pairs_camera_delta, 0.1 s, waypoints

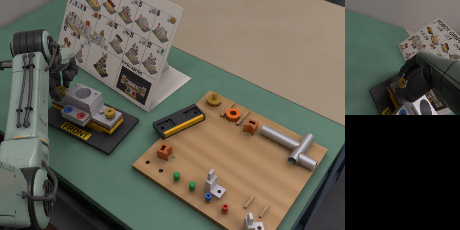R -303 -69 1078, 1 69 73, 1 -73 69, 33, tips 19 30 148, 31 82 150, 8 82 150, -13 48 79. Base. Camera 819, -1 -69 -73

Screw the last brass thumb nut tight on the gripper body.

position x=+0 y=-1 z=+0 rotation rx=+0.1 ry=+0.0 rz=+0.0 grip=-11 thumb thumb_x=+0 thumb_y=+5 thumb_z=+0 index index_x=+0 index_y=-7 index_z=+0 middle middle_x=+0 middle_y=-7 middle_z=+0 ring ring_x=+0 ring_y=+1 ring_z=-1 | base forward=+0 left=+0 turn_left=-0.1
